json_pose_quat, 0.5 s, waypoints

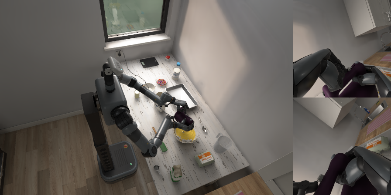R 668 -220 240, 95 30 2, 30 -95 -6, 27, tips 17 18 124, 25 63 123, 6 59 124, -16 80 120. L 634 -150 296, 33 -58 -75, -76 31 -57, 0, tips 23 -43 81, 23 -46 123, 6 -44 75, -13 -41 67. Base. Camera -47 -807 1552, 26 57 -78, 94 -35 6
{"right": {"position": [0.668, -0.220, 0.240], "rotation": [0.128, -0.695, -0.085, -0.702], "gripper": 0.027, "thumb": [0.017, 0.018, 0.124], "index": [0.025, 0.063, 0.123], "middle": [0.006, 0.059, 0.124], "ring": [-0.016, 0.080, 0.120]}, "left": {"position": [0.634, -0.150, 0.296], "rotation": [0.004, 0.469, -0.809, 0.354], "gripper": 0.000, "thumb": [0.023, -0.043, 0.081], "index": [0.023, -0.046, 0.123], "middle": [0.006, -0.044, 0.075], "ring": [-0.013, -0.041, 0.067]}, "base": [0.000, 0.000, 0.000]}

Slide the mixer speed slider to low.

{"right": {"position": [0.667, -0.219, 0.241], "rotation": [0.135, -0.696, -0.079, -0.701], "gripper": 0.012, "thumb": [0.025, 0.051, 0.117], "index": [0.023, 0.042, 0.116], "middle": [0.006, 0.057, 0.123], "ring": [-0.019, 0.073, 0.120]}, "left": {"position": [0.634, -0.157, 0.296], "thumb": [0.023, -0.044, 0.080], "index": [0.024, -0.047, 0.124], "ring": [-0.013, -0.040, 0.067]}}
